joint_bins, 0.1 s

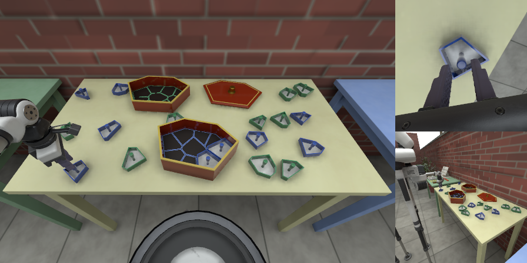R joints -103 94 91 98 86 88 62, 547 425 67, 0 -1 -100, -83 -56 1, 28. Torso joints 614. Base. Head 0 50. Camera 247 0 582, 65 0 -76, 0 -100 0

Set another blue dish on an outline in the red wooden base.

128 126 130 128 130 126 128 65 128 128 128 128 128 128
